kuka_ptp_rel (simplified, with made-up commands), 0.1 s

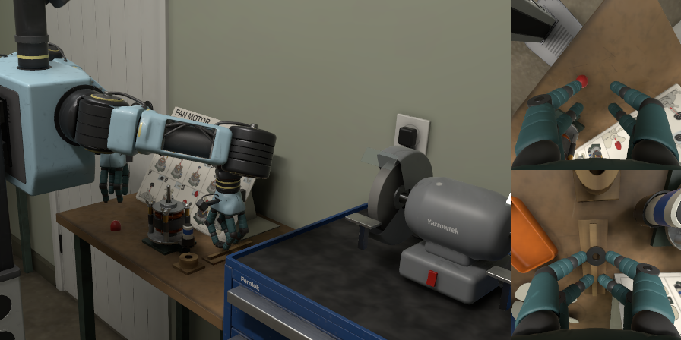R joints 79 49 -102 108 76 -73 -28, 428 -186 38, 0 0 -100, 1 100 0, 23, tips 19 -19 131, 19 20 131, -19 11 128, -19 -10 128. L joints 97 49 -116 135 78 -72 -48, 315 140 90, 0 0 -100, 71 71 0, 38, tips 19 27 131, 19 -27 132, -19 -27 132, -19 27 131. Torso joints 732. Base. Camera -509 -1252 705, 66 68 -32, 73 -68 3

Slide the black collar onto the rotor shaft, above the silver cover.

R: PTP_REL {A1 2.26, A2 -0.39, A3 1.18, A4 2.08, A5 2.14, A6 -2.45, A7 5.10}
R: GRIP(8.4)
L: GRIP(38.1)
